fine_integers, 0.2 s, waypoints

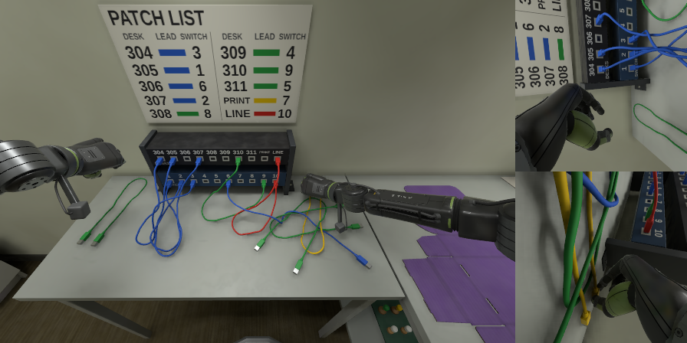R 625 -204 815, 79 -18 -58, 21 98 -1, 1, tips 15 34 124, 16 57 125, 7 44 69, -10 41 61, -21 40 55. L 496 406 1011, 44 55 -71, -78 63 0, 16, tips 15 -25 124, 15 -68 125, 6 -44 74, -10 -40 66, -22 -39 59. Base. Head 0 42. Camera 106 1 1353, 75 0 -67, 0 -100 0
62513,-20356,81478,2295,21804,-1304,145,1473,3385,12406,1586,5710,12541,663,4350,6912,-985,4071,6107,-2092,4002,5477,49584,40646,101105,-10416,21659,4250,1574,1455,-2518,12416,1521,-6810,12530,628,-4373,7375,-1015,-4041,6596,-2152,-3931,5933,0,0,0,-3,7263

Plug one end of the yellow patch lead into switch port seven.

62425,-20440,81464,2294,21805,-1304,0,1675,5140,11819,1885,3990,11846,661,4347,6705,-989,4076,5881,-2085,3962,5410,49611,40626,101101,-10342,21653,4257,1566,1451,-2529,12416,1539,-6862,12498,620,-4389,7350,-1023,-4043,6613,-2122,-3932,5933,-7,25,2,-1,7264
